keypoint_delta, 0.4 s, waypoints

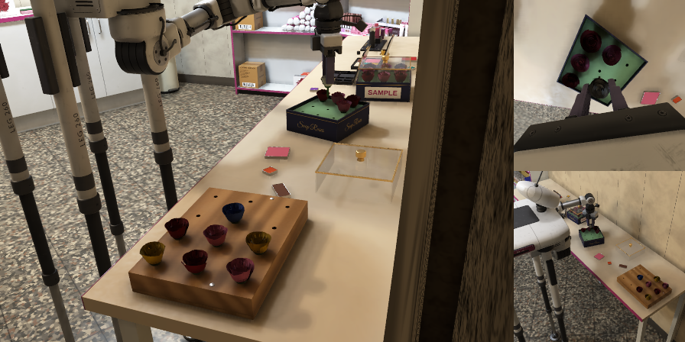R 171 367 1289, 0 100 0, 8 0 -100, 32. Base. Camera 510, -3 44 90, 100 6 0

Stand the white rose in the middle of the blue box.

R501545500500501495499501504 B500500500
